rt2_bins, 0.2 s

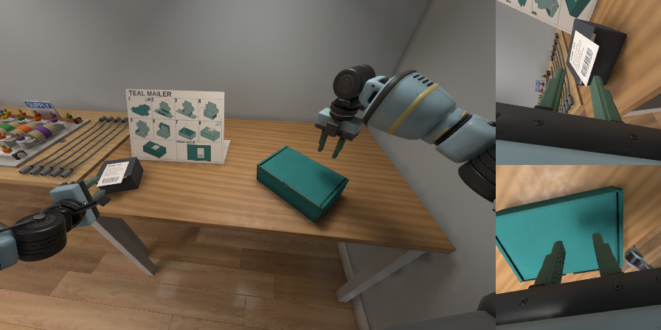R 607 -328 982, 0 0 -100, -80 -60 0, 38. L 612 392 917, 94 10 -34, -34 -3 -94, 35. Base. Head -8 42. Camera 191 -12 1330, 74 -10 -67, -14 -99 0

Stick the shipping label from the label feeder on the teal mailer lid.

0 128 128 128 128 128 128 167 138 131 110 131 98 126 174 128 128 128 128 128
